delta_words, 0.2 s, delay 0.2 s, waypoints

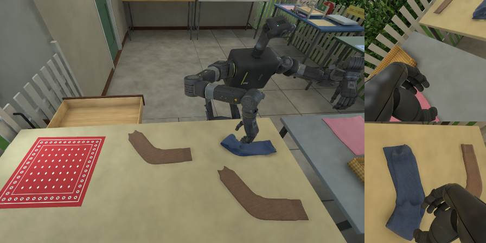R 313 658 552, -30 91 30, 63 43 -65, 40, tips 15 19 124, 21 74 125, 4 74 125, -13 75 121, -27 77 109. L 872 608 735, 0 100 0, 25 0 97, 40, tips 15 -20 124, 21 -74 125, 4 -74 125, -12 -75 122, -28 -76 109. Base. Camera 902, 1 72 69, 100 -2 0

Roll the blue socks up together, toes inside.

R left 51 down 2 away 36 tipnear 19 tipright 19 open 1t500499500i500500500r500499500l500499500 L right 1 tipaway 0 open 1t500500500i500500500l500500500 B500500500
